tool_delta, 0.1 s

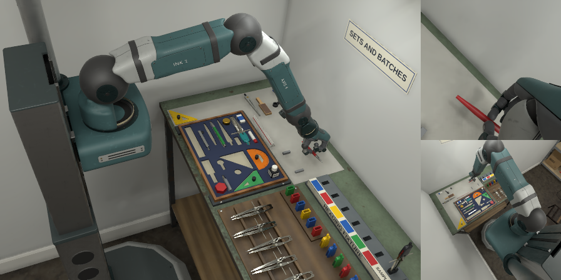R 379 1034 1002, -4 100 -7, 93 6 36, 0, tips 18 36 105, 19 55 108, 7 44 67. Base. Camera 1893, 2 70 72, 100 -3 0

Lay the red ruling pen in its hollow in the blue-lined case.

R522471480515488473501t500505497i501493496m500500497 B500500500
